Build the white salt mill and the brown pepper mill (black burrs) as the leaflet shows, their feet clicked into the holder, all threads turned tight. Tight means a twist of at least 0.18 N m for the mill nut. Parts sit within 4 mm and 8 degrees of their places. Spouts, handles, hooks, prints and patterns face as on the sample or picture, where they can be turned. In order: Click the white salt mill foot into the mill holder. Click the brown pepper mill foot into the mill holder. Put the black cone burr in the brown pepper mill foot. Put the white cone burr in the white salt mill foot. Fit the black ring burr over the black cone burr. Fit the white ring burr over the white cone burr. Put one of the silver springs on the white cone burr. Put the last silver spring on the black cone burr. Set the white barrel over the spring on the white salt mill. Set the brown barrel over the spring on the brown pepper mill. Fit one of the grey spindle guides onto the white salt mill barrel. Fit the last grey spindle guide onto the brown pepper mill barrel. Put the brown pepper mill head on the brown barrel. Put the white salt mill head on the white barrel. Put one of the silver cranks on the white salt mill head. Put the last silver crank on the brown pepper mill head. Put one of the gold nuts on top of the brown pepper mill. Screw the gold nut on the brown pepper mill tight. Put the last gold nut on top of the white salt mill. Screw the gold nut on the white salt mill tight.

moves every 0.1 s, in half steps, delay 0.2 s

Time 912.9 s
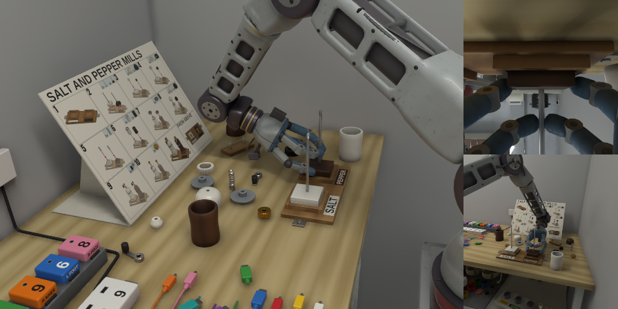C526 R540617484583546469534502594055t519466647i518536647m482511641r482490641e531522452

Rt500494499i500506499m500511502r500489502
Rt500490499i500510499m500521504r500479504
Rt500491500i500508500m500525505r500474505
Rt500496500i500504500m500520503r500479503
Rm500512501r500487501
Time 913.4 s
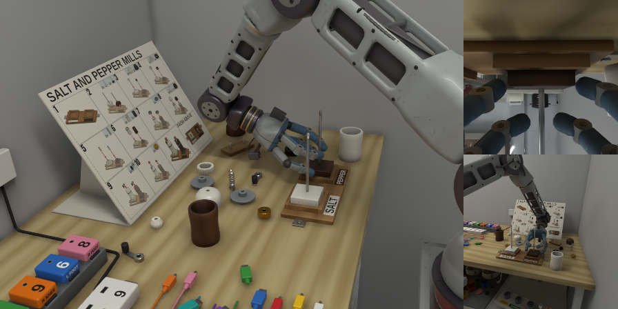C526 R540617484583546469534502594071t519457646i518544646m482528645r482473645e531522452

Rt500502500i500498500m500506500r500494500
Rt500503500i500497500r500497500
Ri500497500
Ri500497500
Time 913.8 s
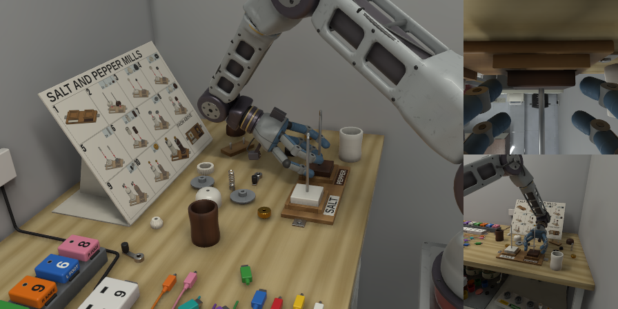C526 R540617484583546469534502594069t519458646i518543647m482540646r482460646e531522452

hold
R497498501
R480492508r500499500
R461484514
R452480517
R452478517499500502500
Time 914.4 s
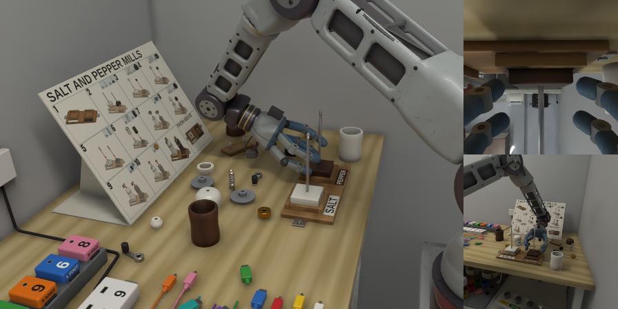C526 R536616485583546469534502594067t519459646i518541647m482540646r482459646e529523452

R456474517489490507500
R463468515476480515500t500502500i500498500m500498500r500502500
R469468517463470521500t500505500i500495500m500495500r500505500
R475474523456464525500t500508500i500491500m500491500r500509500
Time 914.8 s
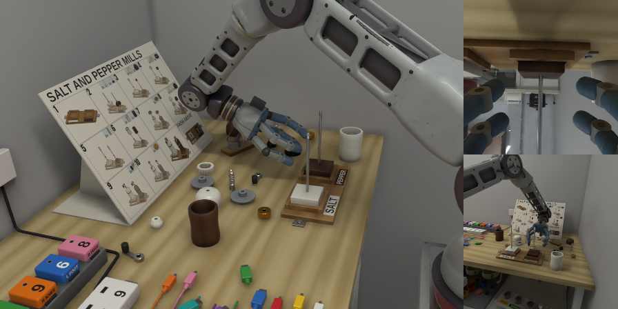C526 R527610489583548471528511595066t519459646i518541647m482540646r482459646e527524451

R478482526451462526500t500511500i500489500m500489500r500511500
R485486526449462525500t500511500i500488500m500488500r500512500
R487492525450460523500t500501500i500498500m500499500r500501500
R489494526450458523500t500509498i500486497m500486497r500514497
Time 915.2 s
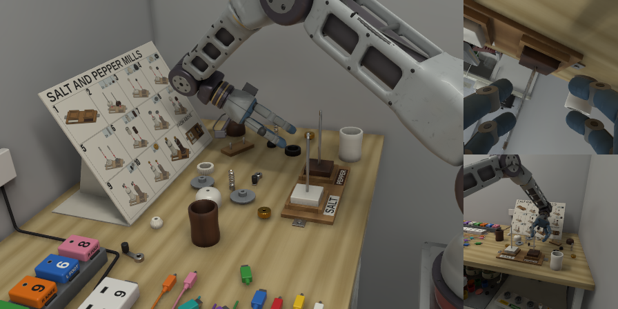C526 R522606494581554474499545590045t519470646i518531647m482530646r482470646e527524450

R492496525449458520500t500501500i500498500m500499500r500501500
R493496525447458518500t500504500i500495500m500496500r500504500
R495498526447458518500t500504500i500493499m500494499r500506499
R495498526449458519500t500517495i500476491m500476492r500524492
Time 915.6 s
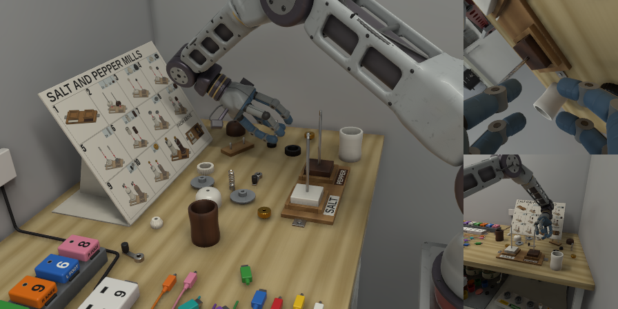C526 R521605499579557478467570563034t519474646i518524646m482524646r482476646e527525451

R497500527449458519500t500501501i500501501m500500501r500500501
R497500527449458519500i500507502
R501500528449458519500
R500500530450456517500
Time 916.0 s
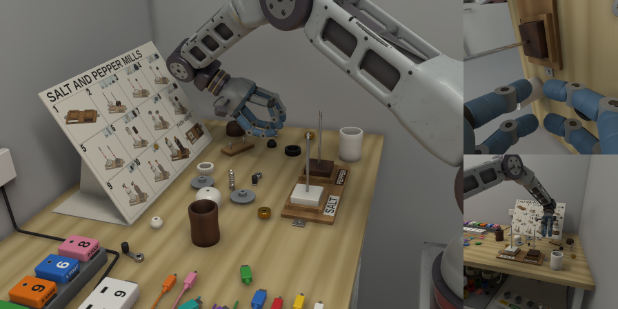C526 R520605505577560480444580522022t519480646i518517645m482517645r482483645e527527453

R500504530450456517500t500499500
R500506532450456517500
R502506532450456517500m500501500
R501508534451454515500
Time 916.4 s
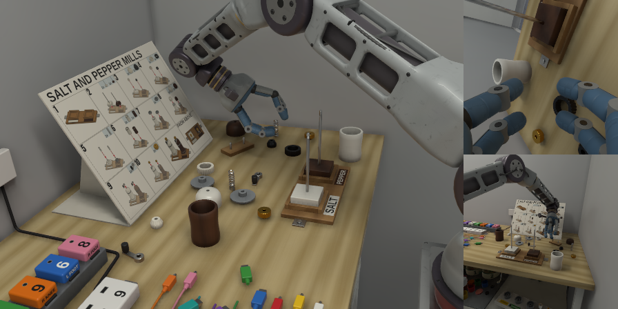C526 R520606511576563481434572476031t519477647i518523646m482523647r482477647e528529455

R500510536451454515500
R500512536452454515500
R500516538452452515500
R500520538452452515500
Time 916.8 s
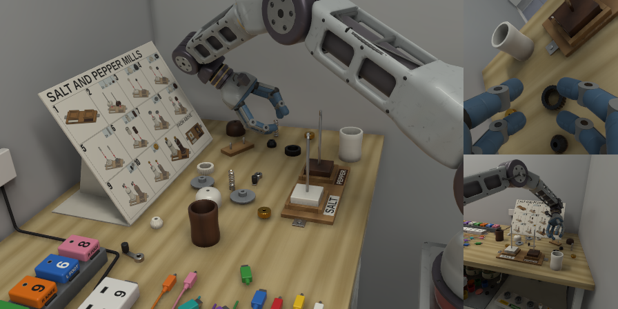C526 R520608519574565483444545431031t519476647i518523646m482523647r482477647e528534459

R501526540452452515500
R502530539453452514500
R500534532458456511500
R499536523463462509500
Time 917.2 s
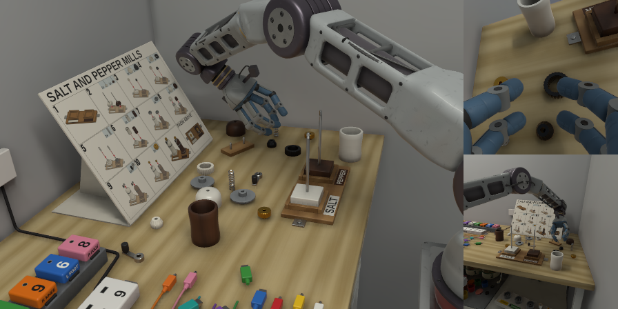C526 R520613526572568485465517408031t519476647i518523646m482523647r482477647e529542463

R500524513477478505500
hold
R499498502500498500500
hold
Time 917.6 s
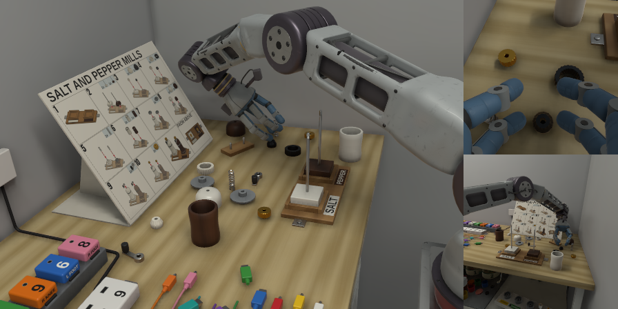C526 R520618529572568486482499402031t519476647i518523646m482523647r482477647e528548465

R500500500
R501502498
R501514496
R502528494
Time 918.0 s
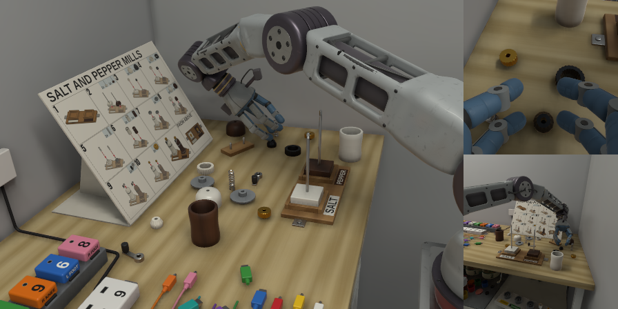C526 R520618529572568486482499402031t519476647i518523646m482523647r482477647e528548465

R503536497
R501534498
R500522500
hold
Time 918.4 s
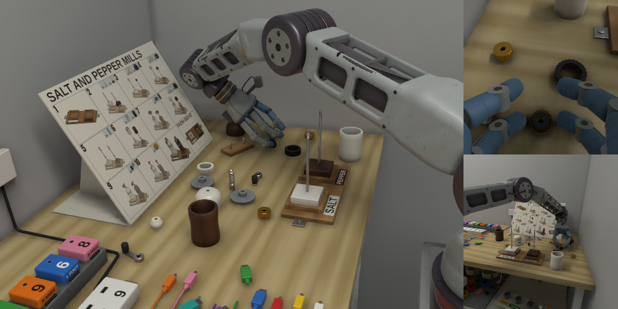C526 R520624529572568486482499402031t519476647i518523646m482523647r482477647e528550465

hold
Rt500504500i500497500m500497500r500503500
R500506500t500505500i500496500m500495500r500505500
Rt500505500
R500508500t500505500i500496500
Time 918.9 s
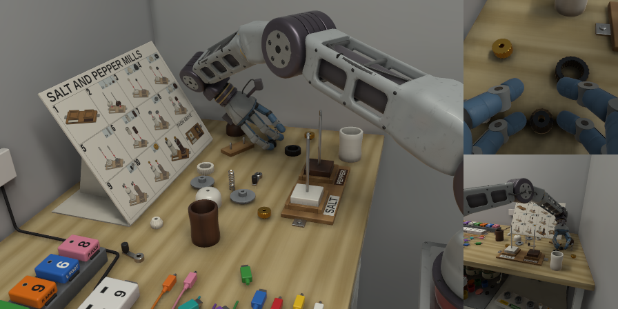C526 R520624529572568486482499402026t519479647i518521646m482523647r482477647e528550465

Rt500505500i500496500m500495500r500505500
Rt500505500i500496500m500495500r500505500
Rt500505500i500496501r500506500
Rt500505500i500496501m500494500
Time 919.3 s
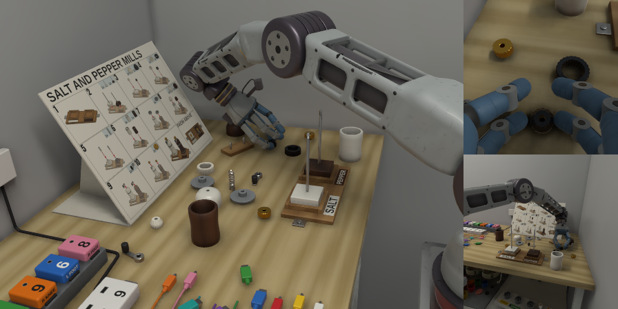C526 R520624529572568487482500402015t519486647i518517646m482519647r482479647e528550465

Rt500505500i500495500m500494500r500507499
Rt500505500i500494500m500499500r500507499
Rt500505500i500494499m500499499r500503499
Rt500505500i500494500r500502499
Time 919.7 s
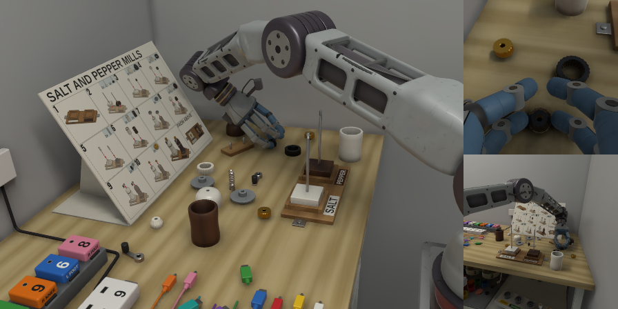C526 R520624529572568487482500402005t519491647i518512647m482517647r482480648e528550465

Ri500494500
Rt500501499i500499499m500497499r500503499
Rt500504498i500494497m500492498r500509498
Rt500504498i500496497m500494498r500507498
R501504498
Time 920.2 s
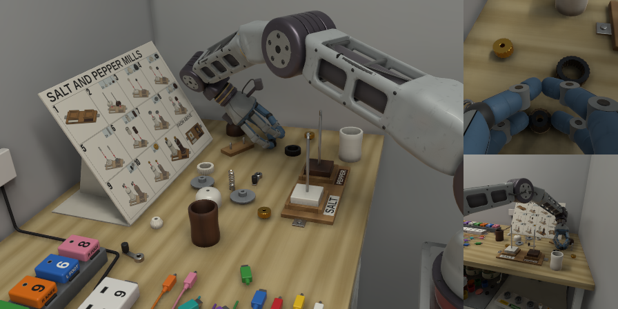C526 R520624529572568487482500402000t519495647i518508646m482517646r482480647e528550465

R501488496i500496498r500507498
R502464494497502501500
R509428480497504501500
R519404462500506500500
R531392439500508500500
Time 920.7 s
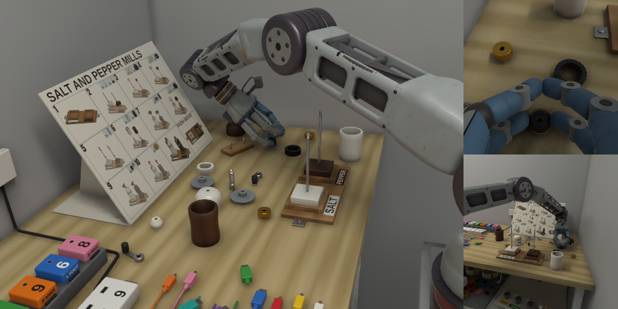C526 R521619528572568486481499402000t519495646i518508646m482517646r482480647e529544464

R539396424500510500500
R544402414500512500500
R547410406500512500500t500502498
R551418401498512499500i500496498
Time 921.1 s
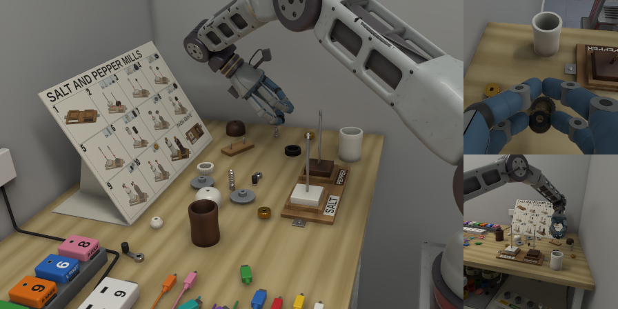C526 R527598515571568482476499403000t519495646i518508646m482517646r482480647e536518453

R551424399498512499500
R551440401498510499500
R546458408500508500500
R533488435498506499500
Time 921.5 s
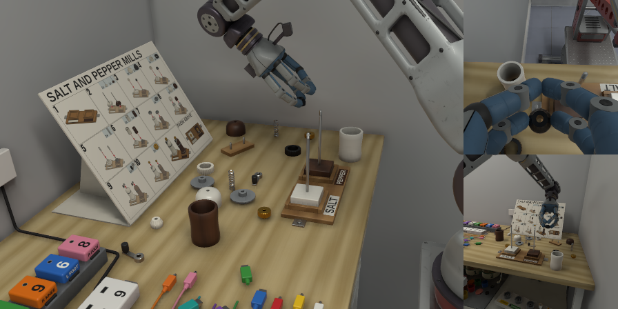C526 R537582495569568476468499405000t519495646i518508646m482517646r482480647e546498439

R517510463
R505516487
R502506494
Rt500502499
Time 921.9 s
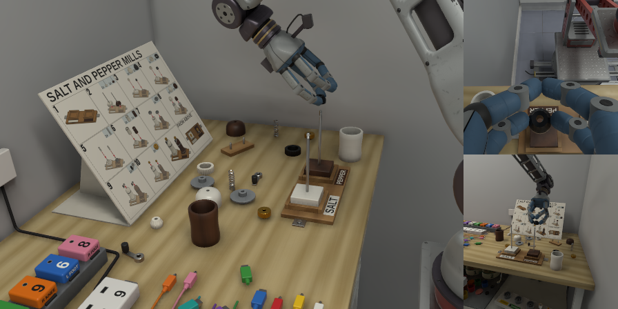C526 R543580483568568474465499406000t519495646i518508646m482517646r482480647e550492433

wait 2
R500506500i500497499
R499514497
R499518497
R500516500
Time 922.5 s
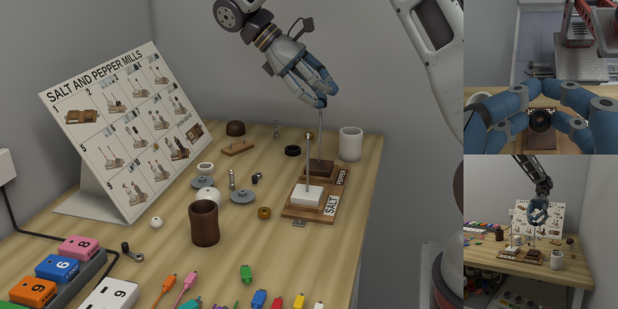C526 R543582483568568474465499406000t519495646i518508646m482517646r482480647e550492433

R500510500
R500504500
hold
hold
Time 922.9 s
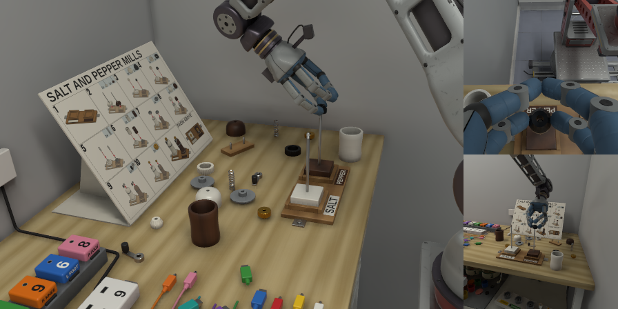C526 R543584483568568474465499406000t519495646i518508646m482517646r482480647e549493434

R500530500
R500564500
R500590500
R500594500
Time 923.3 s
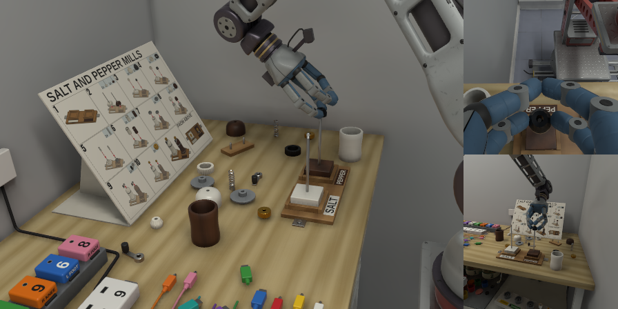C526 R543590483568568474465499406000t519495646i518508646m482517646r482480647e548495436

R500596500t500503499
R500590500
R500568500
R500544500t500502499
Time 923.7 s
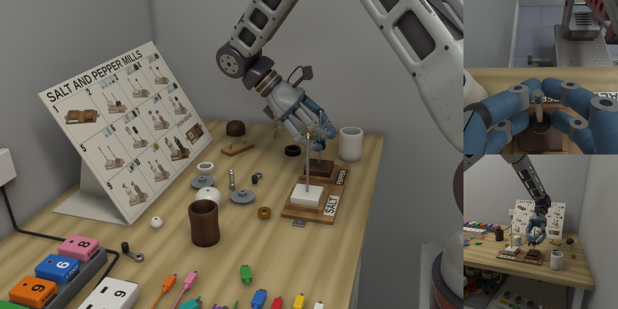C526 R543609483569568473465498406000t519495646i518508646m482517646r482480647e542503443

R500520500t500497500i500502500m500498499r500504499
Rt500487501i500511501m500504500r500498500
Rt500481501i500517501m500507500r500495500
Rm500507500r500494500
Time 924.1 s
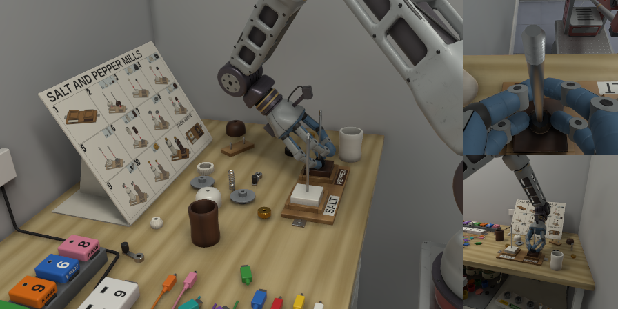C526 R543615483569568474465499406003t519491646i518510646m482518646r482481646e541506445

Rr500494500
Rr500495500
hold
Rr500497501
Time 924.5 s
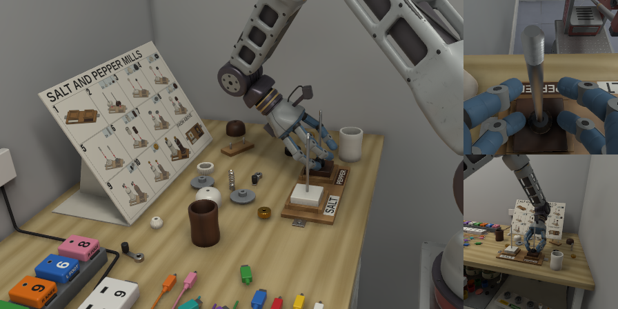C526 R543615482568568474465499406033t519476647i518525647m482525646r482475646e541506445

hold
hold
R480492508
R461484514r500499500
R449480519r500501500
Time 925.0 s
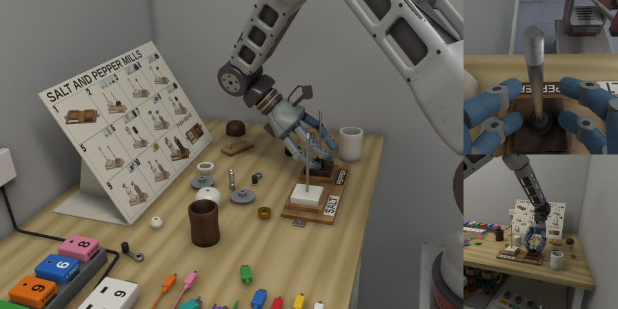C526 R542614483568568474465499406034t519475647i518525647m482525646r482473647e541506445

R452478517r500502500
R452474511500498500500
R449468502500496500500t500501500i500499500m500499500r500502500
R429466480500490500500r500503500
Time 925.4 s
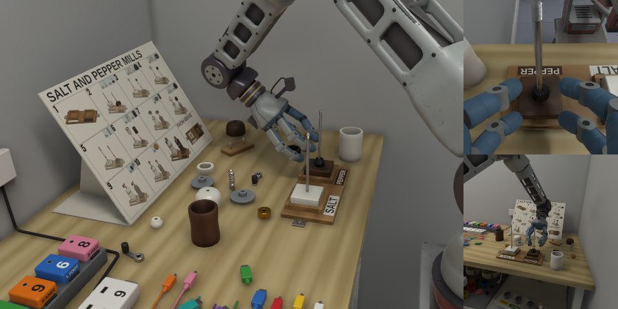C526 R532610486569568474466499406034t519475647i518525647m482525646r482474647e537509445

R404470459500484500500r500502500
R387480440500480500500m500499500
R383490435500478500500
R382500430500476500500
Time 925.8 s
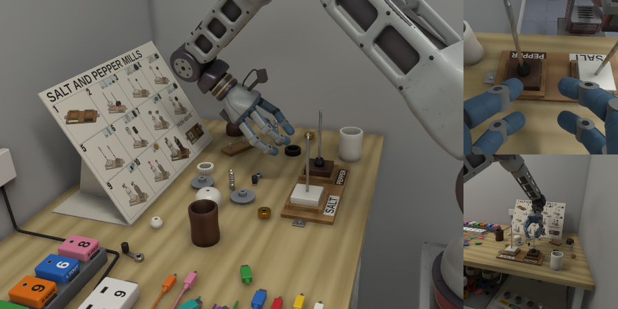C526 R514604480571568481475499403032t519476647i518524647m482524646r482476647e528509438

R383504428500476500500
R385510427500474500500
R385514427500474500500
R386522425500474500500
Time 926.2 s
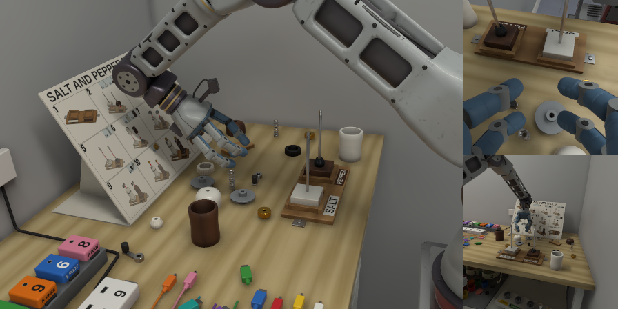C526 R488605464573568496495499400032t519476647i518524647m482524646r482476647e515515427

R388528426500476500500
R394534428500478500500
R404542435499482502500
R430546453499488502500
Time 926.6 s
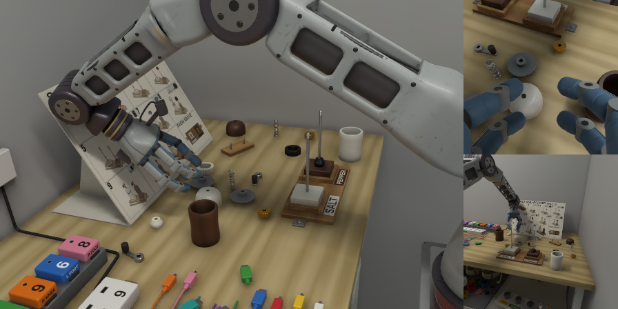C526 R468609451573568507510499401032t519476647i518524647m482524646r482476647e501526416

R458540473500492500500
R484524490
R495510496
hold
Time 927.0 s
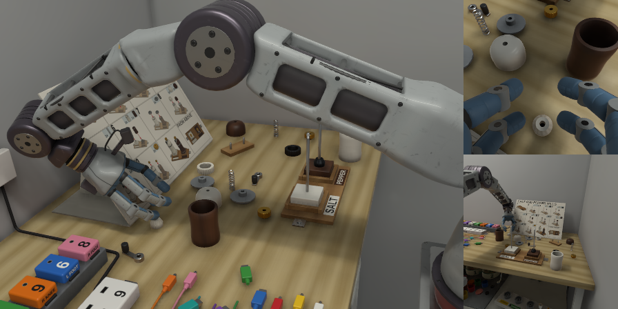C526 R457617444573568512517499401032t519476647i518524647m482524646r482476647e494536411

hold
R504516501
R506532502
R504540499
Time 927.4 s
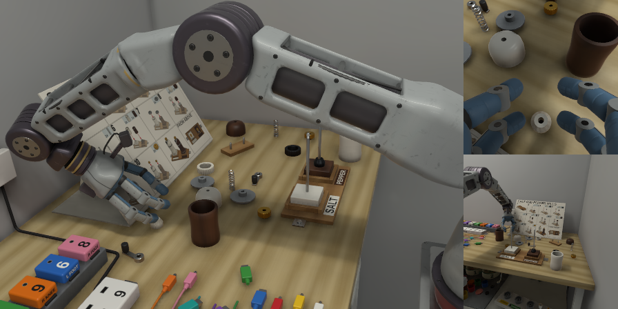C526 R457618444572568512517499401032t519476647i518524647m482524646r482476647e494536411

R503532499
R500518500
hold
hold
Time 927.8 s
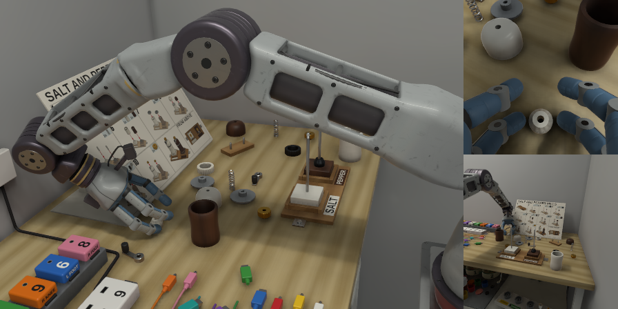C526 R458624444572568512517500401032t519476647i518524647m482524646r482477646e493539412

Rt500504499i500496499m500497500r500503500
R500506500t500506499i500494499m500496500r500505500
R500508500t500505500i500494500
Rt500504500i500495500m500495500r500505500
Rt500504500i500496500m500495500r500505500
Rt500505500i500495500r500506500
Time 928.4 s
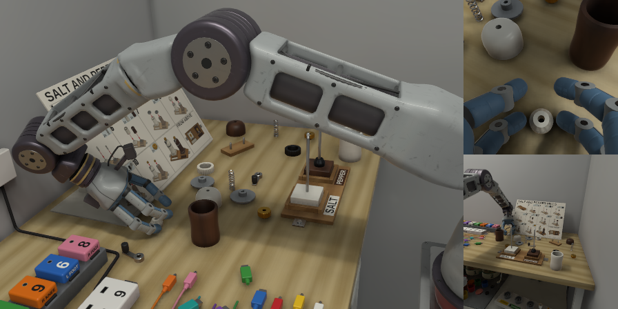C526 R458624444572568512517500401022t519482646i518519647m482522647r482478647e493539412

Rt500504500i500495500m500495500
Rt500504500i500495500m500495500
Rt500504500i500495500m500495500r500507499
Rt500504500i500495500m500494500
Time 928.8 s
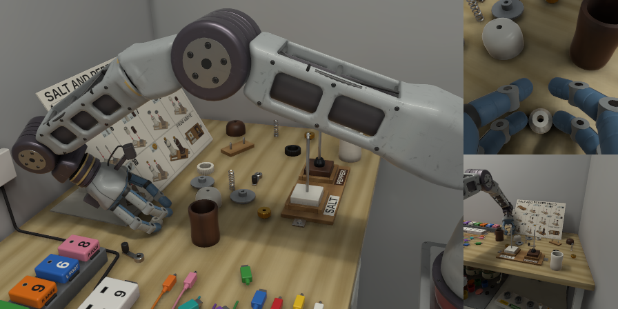C526 R458624445572568512517500401012t519487646i518514647m482518647r482478647e493539412

Rt500504500i500495500r500507499
Rt500504500i500495500m500498499r500502499
Rt500504500i500495500m500499499
Rt500501500i500499500m500497499r500503499
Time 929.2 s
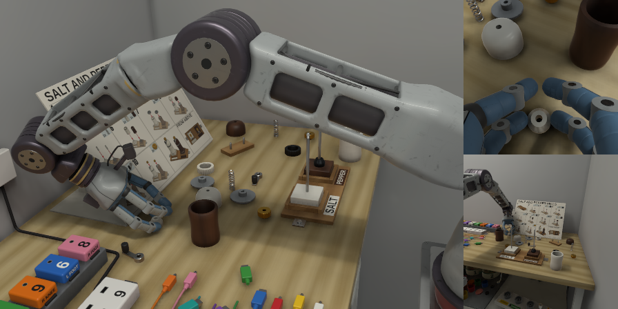C526 R458624444572568512517500401001t519491646i518508647m482517647r482479647e493539412

Rt500503498i500494497m500491498r500509498
Rt500502498i500495497m500492498r500508498
R500506500t500506497i500490495m500487496r500514496
R502488501t500502499i500497498m500493498r500508498
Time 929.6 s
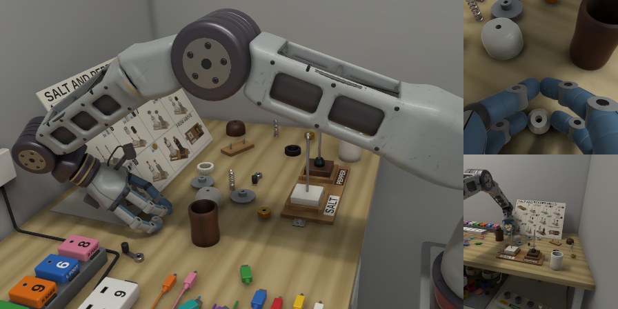C526 R458624444572568512517500401000t519493646i518506646m482516647r482479647e493539412

R508462501500502500500
R532428505500508500500
R558410509500514500500
R586406515500520500500
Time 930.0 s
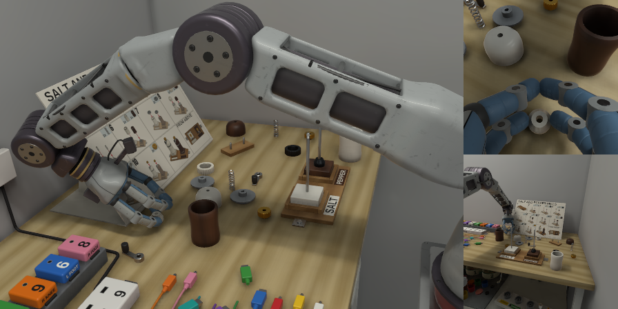C526 R460617444573568510515499401000t519493646i518506646m482516647r482480647e496533412

R604410519500522500500
R616416519498526499500
R621422518498528499500
R624430521501528498500
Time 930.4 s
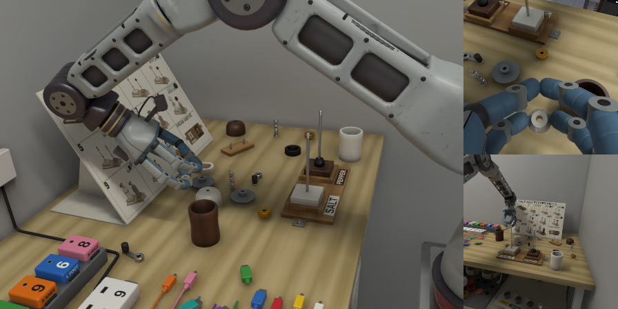C526 R480598447573568499500499400000t519493646i518506646m482516647r482480647e511511415

R626434520501528498500
R630440521500528500500
R632446522500526500500
R630458521499522497500
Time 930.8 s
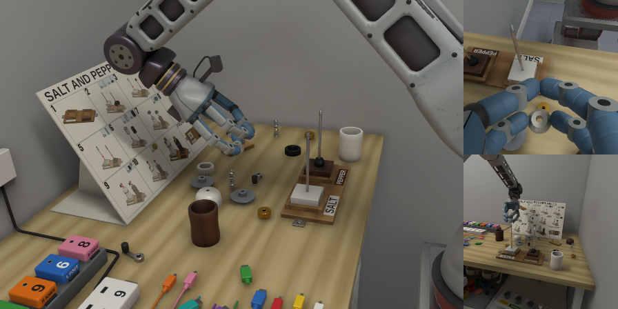C526 R509584451571569483478499403000t519493646i518506646m482516647r482480647e531495417

R622470521499520497500
R592492517500514500500
R556510511500508500500
R522516503
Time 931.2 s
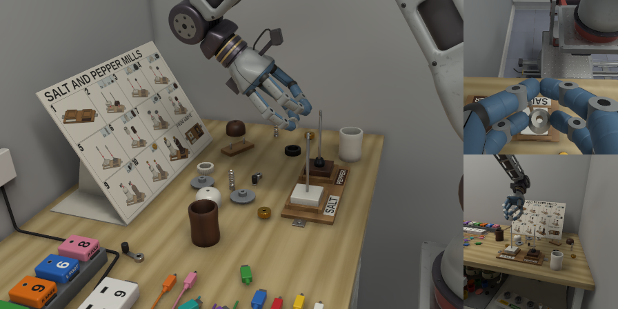C526 R531579454568569474466499406000t519493646i518506646m482516647r482480647e547486417

hold
hold
R500500500
hold
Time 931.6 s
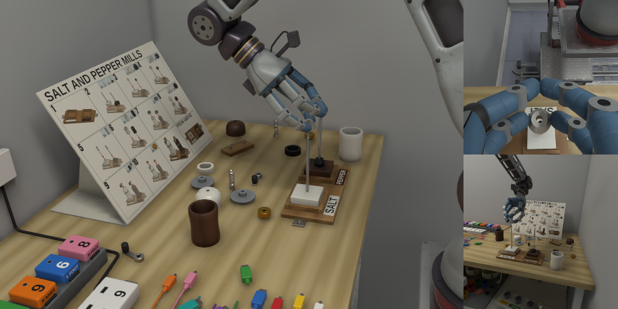C526 R533581455568568474465499406000t519493646i518506646m482516647r482480647e548486418

R500506500
R499512497
R499516497
R501516498
hold
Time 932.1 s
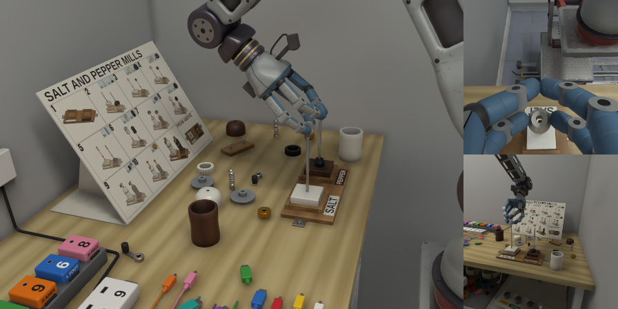C526 R533583454568568474465499406000t519493646i518506646m482516647r482480647e547486419

R500504500
hold
hold
R500532500
R500564500
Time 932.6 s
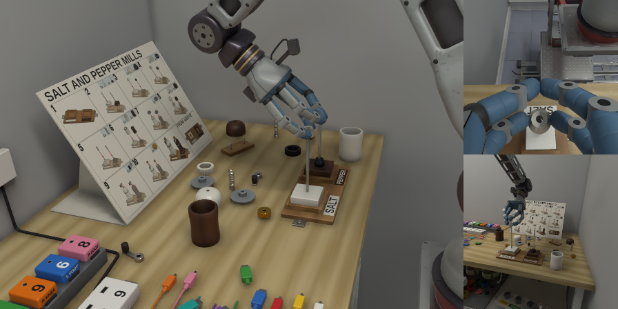C526 R533584454568568474465499406000t519493646i518506646m482516647r482480647e547486419

R500590500
R500594500
R500598500
R500590500
